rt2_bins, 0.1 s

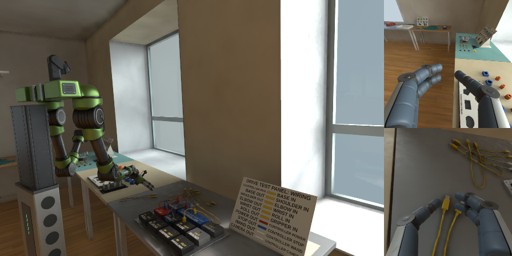R 648 -17 55, 54 -49 -68, -41 -86 29, 24, tips 0 -21 146, 12 20 147, -12 20 147. L 466 639 422, 15 92 -35, 98 -19 -8, 24, tips 0 21 145, 12 -19 146, -12 -20 147. Base. Camera -547 -1362 719, 79 60 -11, 60 -80 -5

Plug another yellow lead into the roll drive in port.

0 128 128 122 128 128 128 205 128 128 128 128 128 128 128 128 128 128 128 128 128 128 128 206 128 128 128 128 128 128 128 128 128 128 128 128
